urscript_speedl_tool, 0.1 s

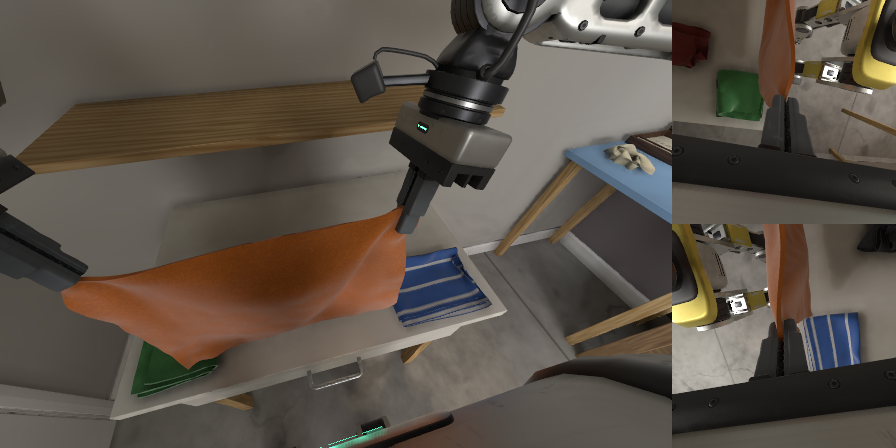R 83 216 196, -20 95 -24, -24 19 95, 3. L -258 199 114, 35 93 -10, 23 -19 -95, 3. Base. Head -14 49. Camera 1344, 0 75 66, 100 0 0

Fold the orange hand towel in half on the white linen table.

speedl(in_tool([-0.016, -0.017, 0.018, 0.11, -0.19, 0.04]), a=5) # right
rq_move(255) # right
speedl(in_tool([-0.011, 0.022, 0.016, -0.17, 0.04, -0.06]), a=5) # left
rq_move(248) # left
set_base([0.000, 0.000, 0.00])
set_head([0.00, 0.00])
